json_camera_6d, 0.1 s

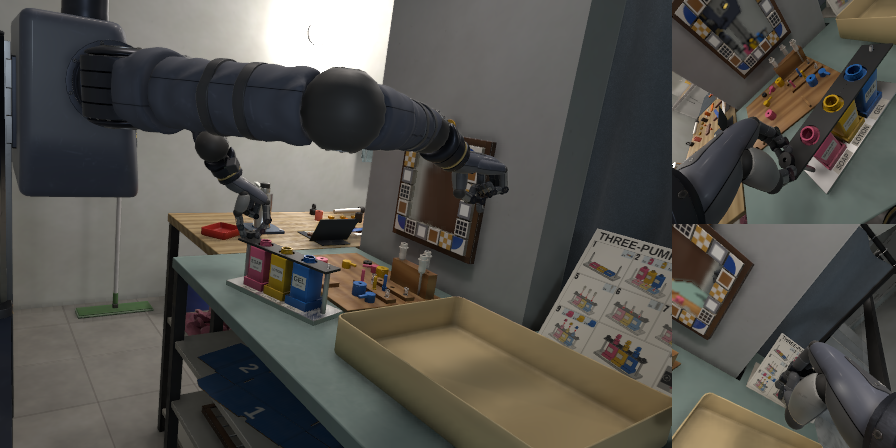R 271 -32 1018, 24 86 44, 82 -43 39, 0, tips 21 44 80, 18 47 124, 6 44 75, -10 40 66, -22 39 60. L -203 20 1283, -14 97 22, -87 -1 -49, 17, tips 16 -31 124, 24 -63 125, 6 -63 125, -10 -40 59, -21 -40 54. Base. Camera 456, 12 -97 -22
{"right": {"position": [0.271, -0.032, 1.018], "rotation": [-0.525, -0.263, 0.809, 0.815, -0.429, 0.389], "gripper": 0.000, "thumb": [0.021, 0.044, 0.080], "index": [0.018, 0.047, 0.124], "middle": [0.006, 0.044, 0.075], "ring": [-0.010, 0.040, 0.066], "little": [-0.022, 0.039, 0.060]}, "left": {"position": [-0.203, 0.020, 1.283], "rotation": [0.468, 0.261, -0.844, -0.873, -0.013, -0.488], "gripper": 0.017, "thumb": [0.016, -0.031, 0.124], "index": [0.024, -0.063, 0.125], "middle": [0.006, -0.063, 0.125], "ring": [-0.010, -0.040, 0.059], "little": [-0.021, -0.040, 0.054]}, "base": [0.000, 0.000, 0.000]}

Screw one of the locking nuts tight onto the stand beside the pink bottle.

{"right": {"position": [0.271, -0.032, 1.018], "rotation": [-0.524, -0.263, 0.810, 0.816, -0.428, 0.389], "gripper": 0.000, "thumb": [0.021, 0.044, 0.080], "index": [0.018, 0.048, 0.125], "middle": [0.006, 0.044, 0.075], "ring": [-0.010, 0.040, 0.066], "little": [-0.023, 0.038, 0.060]}, "left": {"position": [-0.202, 0.019, 1.284], "rotation": [0.042, 0.229, -0.972, -0.991, -0.117, -0.070], "gripper": 0.002, "thumb": [0.016, -0.044, 0.120], "index": [0.023, -0.059, 0.124], "middle": [0.006, -0.058, 0.122], "ring": [-0.010, -0.041, 0.057], "little": [-0.021, -0.040, 0.052]}, "base": [0.000, 0.000, 0.000]}
